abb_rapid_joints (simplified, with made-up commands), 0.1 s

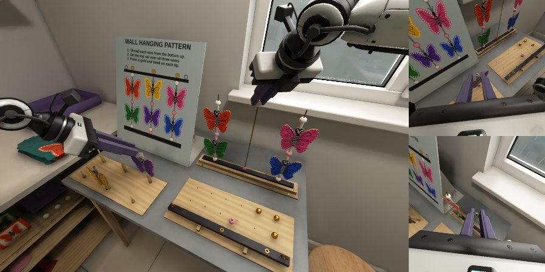R joints 117 18 -101 82 -91 63 46, 628 -10 1044, 58 22 -79, 35 -93 0, 16. L joints 72 95 -73 117 -71 46 -26, 467 342 908, 54 -45 -71, -64 -77 0, 23. Torso joints 270. Base. Camera 153 23 1253, 77 21 -60, 26 -96 0
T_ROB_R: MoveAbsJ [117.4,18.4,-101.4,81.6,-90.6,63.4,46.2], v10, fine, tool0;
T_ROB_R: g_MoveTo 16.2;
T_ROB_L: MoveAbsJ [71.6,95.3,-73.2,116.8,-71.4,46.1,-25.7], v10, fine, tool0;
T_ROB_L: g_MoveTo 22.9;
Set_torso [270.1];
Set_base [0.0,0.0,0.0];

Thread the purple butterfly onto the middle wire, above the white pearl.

T_ROB_R: MoveAbsJ [115.1,19.1,-103.1,84.4,-94.1,60.7,49.3], v200, fine, tool0;
T_ROB_R: g_MoveTo 0.3;
T_ROB_L: MoveAbsJ [70.5,93.2,-73.8,116.3,-73.6,44.4,-24.2], v100, fine, tool0;
